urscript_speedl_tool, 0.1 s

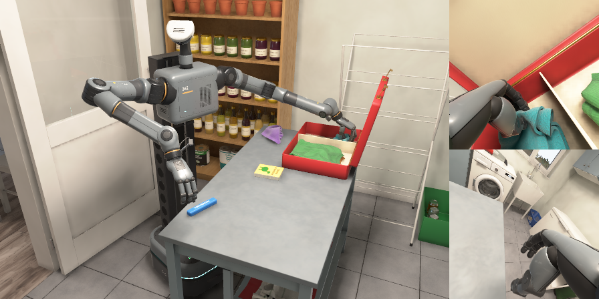R -150 761 1185, -1 100 0, 50 0 -87, 56, tips 16 11 124, 27 83 125, 6 83 124, -16 84 121. L 666 904 1936, 7 100 -3, -95 7 32, 5, tips 7 -36 122, 24 -54 124, 6 -61 126, -13 -56 122. Base. Camera 1748, -1 44 90, 100 2 0

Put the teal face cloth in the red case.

speedl(in_tool([0.000, 0.000, 0.000, 0.00, 0.00, 0.00]), a=5) # right
rq_move(106) # right
set_thumb([0.000, 0.000, 0.000]) # right
set_index([0.000, 0.000, 0.000]) # right
set_middle([0.000, 0.000, 0.000]) # right
set_ring([0.000, 0.000, 0.000]) # right
speedl(in_tool([0.017, -0.011, 0.027, -0.01, -0.02, -0.17]), a=5) # left
rq_move(255) # left
set_thumb([0.000, 0.000, 0.000]) # left
set_index([0.000, 0.000, 0.000]) # left
set_middle([0.000, 0.000, 0.000]) # left
set_ring([0.000, 0.000, 0.000]) # left
set_base([0.000, 0.000, 0.00])
